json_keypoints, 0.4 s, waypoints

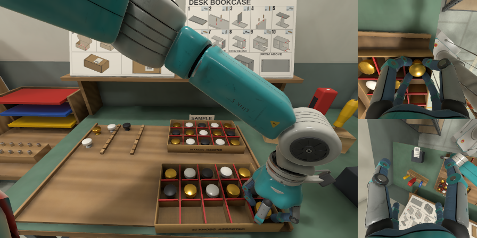R 496 -43 569, 24 -34 -91, 4 94 -34, 126, tips 0 -73 123, 72 0 123, 0 72 123, -72 0 123. L 406 7 49, 0 -1 -100, -13 -99 1, 33, tips 0 23 123, 23 0 123, 0 -23 123, -23 0 123. Base. Head 37 32. Camera 148 54 405, 68 51 -53, 60 -80 0
{"right": {"points": [467.1, -1.9, 677.6, 492.9, -111.6, 593.7, 499.4, 25.5, 543.6], "thumb": [0.0, -72.6, 123.2], "index": [72.4, 0.0, 123.3], "middle": [0.0, 72.4, 123.3], "ring": [-72.4, 0.0, 123.3]}, "left": {"points": [405.8, 8.6, 169.3, 402.9, -19.0, 49.6, 409.8, 33.2, 49.0], "thumb": [0.0, 23.3, 123.1], "index": [23.3, 0.0, 123.1], "middle": [0.0, -22.6, 122.8], "ring": [-22.5, 0.0, 123.0]}, "base": [0.0, 0.0, 0.000], "head": [0.647, 0.560]}

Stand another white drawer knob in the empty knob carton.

{"right": {"points": [466.9, -1.7, 677.6, 492.7, -111.5, 593.8, 499.1, 25.6, 543.7]}, "left": {"points": [406.7, 8.6, 171.3, 403.7, -19.9, 51.7, 410.8, 34.1, 51.0], "thumb": [0.0, 24.0, 122.9], "index": [24.0, 0.0, 122.9], "middle": [0.0, -23.3, 122.6], "ring": [-24.9, 0.0, 122.9]}}
